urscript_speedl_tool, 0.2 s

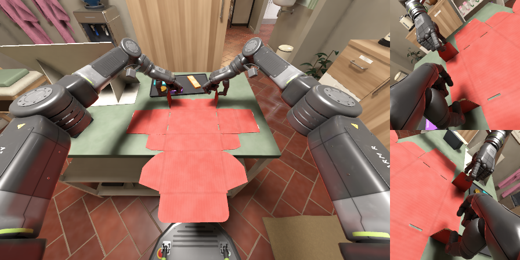R 90 375 506, -11 99 2, -99 -11 4, 19, tips 16 25 104, 17 73 107, 6 44 74, -10 40 66, -21 39 59. L -112 375 504, 12 99 2, -99 12 -7, 19, tips 16 -24 104, 17 -73 106, 6 -44 73, -10 -40 65, -21 -39 59. Base. Head 0 41. Camera 443, 0 78 62, 100 0 0

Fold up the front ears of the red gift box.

speedl(in_tool([0.000, 0.076, 0.056, -0.03, -0.04, 0.43]), a=5) # right
rq_move(203) # right
set_thumb([0.000, 0.007, 0.002]) # right
set_index([0.001, -0.009, 0.002]) # right
set_middle([0.000, 0.000, 0.000]) # right
set_ring([0.000, 0.000, 0.000]) # right
set_little([0.000, 0.000, 0.000]) # right
speedl(in_tool([-0.005, -0.073, 0.055, -0.02, -0.05, -0.44]), a=5) # left
rq_move(233) # left
set_thumb([0.004, -0.041, -0.006]) # left
set_index([0.006, 0.038, -0.010]) # left
set_middle([0.000, 0.000, -0.005]) # left
set_ring([0.000, 0.000, -0.005]) # left
set_little([0.005, 0.000, -0.007]) # left
set_base([-0.002, -0.001, 0.00])
set_head([0.00, 0.00])
